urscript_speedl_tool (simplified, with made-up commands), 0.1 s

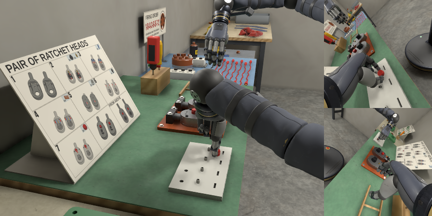R 216 268 1175, 0 100 0, -33 0 -95, 68, tips 15 5 124, 21 88 126, 4 88 125, -12 88 122, -27 91 109. L 138 392 718, 0 100 0, -30 0 -96, 10, tips 15 -29 124, 15 -63 126, 6 -44 74, -10 -40 66, -22 -39 60. Base. Camera 422, 0 37 93, 100 0 0

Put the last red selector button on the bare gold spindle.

right: speedl(in_tool([0.000, 0.000, 0.000, 0.00, 0.00, 0.00]), a=5)
right: rq_move(75)
right: set_thumb([0.000, 0.000, 0.000])
right: set_index([0.000, 0.000, 0.000])
right: set_middle([0.000, 0.000, 0.000])
right: set_ring([0.000, 0.000, 0.000])
right: set_little([0.000, 0.000, 0.000])
left: speedl(in_tool([0.000, 0.000, 0.000, 0.00, 0.00, 0.00]), a=5)
left: rq_move(235)
left: set_thumb([0.000, 0.045, 0.001])
left: set_index([-0.010, -0.018, -0.009])
left: set_middle([0.000, 0.000, 0.000])
left: set_ring([0.000, 0.000, 0.000])
left: set_little([0.000, 0.000, 0.000])
set_base([0.000, 0.000, 0.00])
